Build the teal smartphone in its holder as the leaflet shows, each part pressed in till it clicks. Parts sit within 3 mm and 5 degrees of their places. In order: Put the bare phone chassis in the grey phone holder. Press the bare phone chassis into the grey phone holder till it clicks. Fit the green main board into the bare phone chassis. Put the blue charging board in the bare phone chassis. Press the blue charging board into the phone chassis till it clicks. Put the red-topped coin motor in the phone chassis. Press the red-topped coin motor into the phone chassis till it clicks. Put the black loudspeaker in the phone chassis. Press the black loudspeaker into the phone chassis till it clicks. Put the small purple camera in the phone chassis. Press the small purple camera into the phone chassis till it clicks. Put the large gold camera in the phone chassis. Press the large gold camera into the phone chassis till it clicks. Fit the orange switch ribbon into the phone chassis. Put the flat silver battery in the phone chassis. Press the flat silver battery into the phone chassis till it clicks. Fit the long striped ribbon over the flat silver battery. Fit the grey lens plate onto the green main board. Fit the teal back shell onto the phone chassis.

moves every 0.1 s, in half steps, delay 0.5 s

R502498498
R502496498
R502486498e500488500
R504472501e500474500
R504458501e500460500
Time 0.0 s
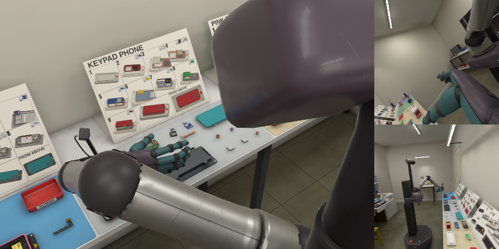C541 R483662419562514578578474443096t515488623i521606624m504606625r487607622l472604602e470608340

R504444501e502448500
R502434498e502442498
R502434498e502440498
R502440498e500444500
R504444499e500446500
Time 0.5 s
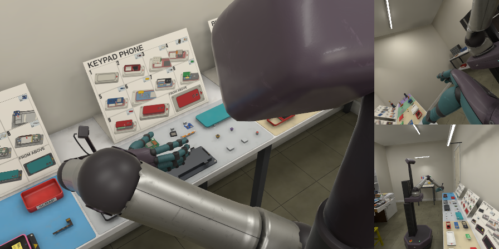C541 R483659419561514578578474443096t515488623i521606624m504606625r487607622l472604602e470607340

R504448499e498448500
R504446499e498448500
R502444498e498446500
R502442500e500444500
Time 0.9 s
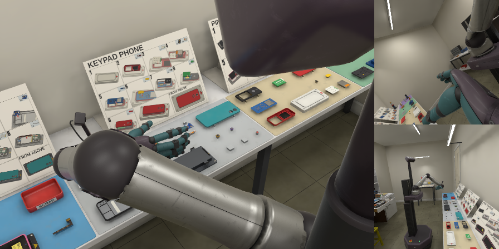C541 R483650419561514578578474443096t515488623i521606624m504606625r487607622l472604602e471598340

R502442500e500444502
R504442501e500444500
R504444499e498446500
R504442499e498446500
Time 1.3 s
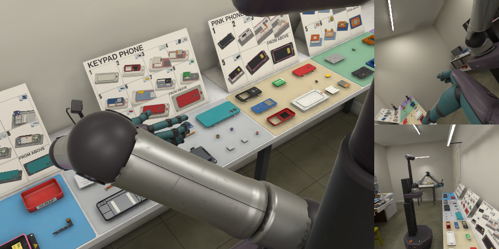C541 R483640419561514578578474443096t515488623i521606624m504606625r487607622l472604602e471589340

R502442498e500444500
R502444498e500446500
R504450499e498450502
R504462499e494460501
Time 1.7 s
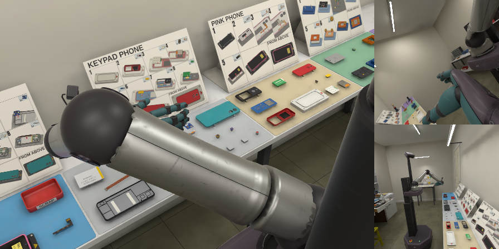C541 R483631419561514578578474443096t515488623i521606624m504606625r487607622l472604602e471580340

hold
hold
hold
hold
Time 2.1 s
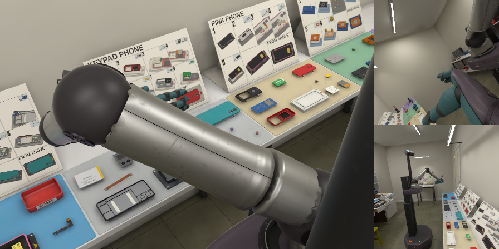C541 R483622419561514578578474443096t515488623i521606624m504606625r487607622l472604602e471570340

hold
B506497500
B517493500
B530487500
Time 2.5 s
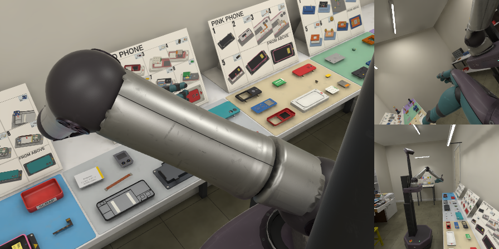C541 R483619419562514578578474443096t515488623i521606624m504606625r487607622l472604602e470565340

B542481500
B551477501
B557475501
B559474501
R500498498 B557475500
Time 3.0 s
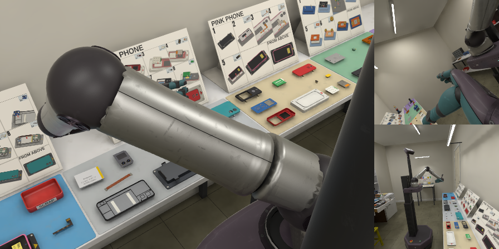C541 R483618420561514578578474443096t515488623i521606624m504606625r487607622l472604602e469565343

B552477500
B544480500
B534485501
B521491500
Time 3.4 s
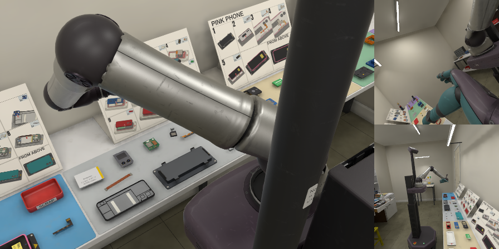C541 R480619443561514578578474443096t515488623i521606624m504606625r487607622l472604602e466565364

B509496500
hold
hold
hold
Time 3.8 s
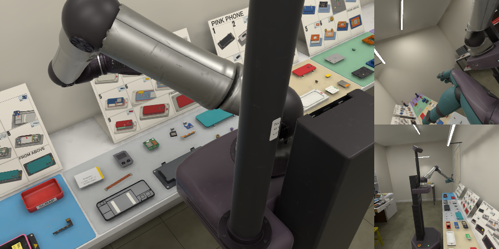C541 R475619469561514578578474443096t515488623i521606624m504606625r487607622l472604602e462565388

hold
hold
hold
hold
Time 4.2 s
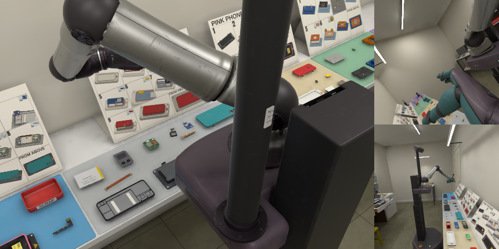C541 R474618472561514578578474443096t515488623i521606624m504606625r487607622l472604602e461565393

hold
R504504499499500504500
R508518500500498510500
R513536499500498518500
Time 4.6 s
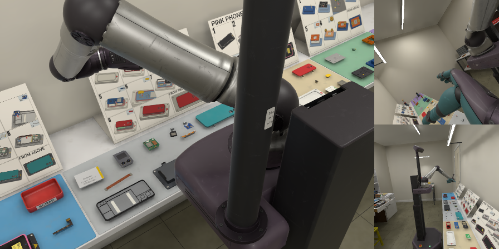C541 R474619473561514578578474443096t515488623i521606624m504606625r487607622l472604602e461565394

R519558496501498531500
R521582488500500543500
R521604480502502556500
R518622465505508567500
R511636449507516577500
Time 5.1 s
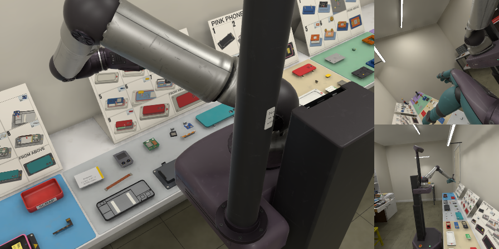C541 R475620473560516578579476444096t515488623i521606624m504606625r487607622l472604602e461565394

R501644431511526589500e527464518
R489646411513538595500e530460521
R475642394516554600500e534458520
R460632378516568600500e535460518
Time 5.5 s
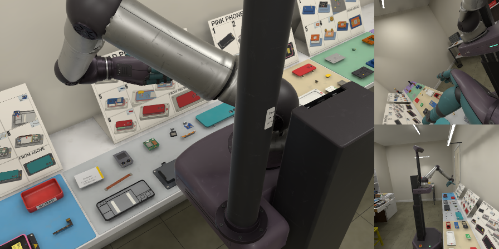C541 R477634471555528579582496444096t515488623i521606624m504606625r487607622l472604602e463563395

R445616371517582598500e537460519
R432594368515594596500e539458519
R424572372515604589500e539458519
R420550383512610583500e541460518
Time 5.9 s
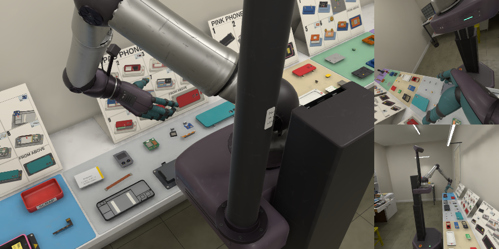C541 R476659460548547574565537434096t515488623i521606624m504606625r488607622l472604602e466559397

R421530398509614576500e540462515
R427514416507614569500e540466515
R435500434505612561500e538468515
R445490453503606552500
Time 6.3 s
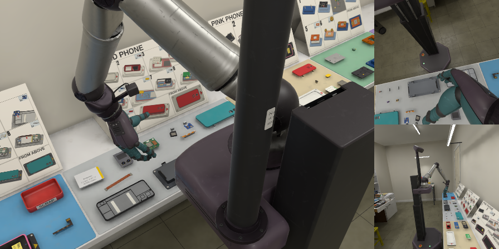C541 R467678439547566559503565424096t515488623i521606624m504606625r488607622l472604602e471553399

R456484467500598545500
R468480480499586539500
R478480489501574533500
R486482497501560525500
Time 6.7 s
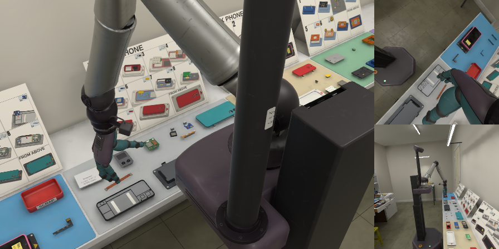C541 R454684421545583534435556449096t515488623i521606624m504606625r488607622l472604602e477547401

R492484498502544519500
R498490500501530513500
R500494500
hold
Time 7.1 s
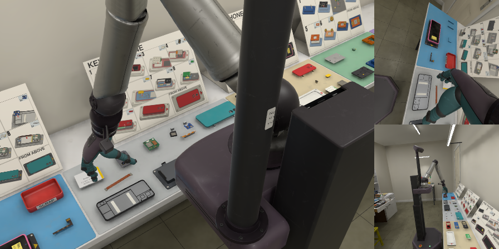C541 R446683415536593512407536494096t515488623i521606624m504606625r488607622l472604602e482542403

hold
hold
hold
hold
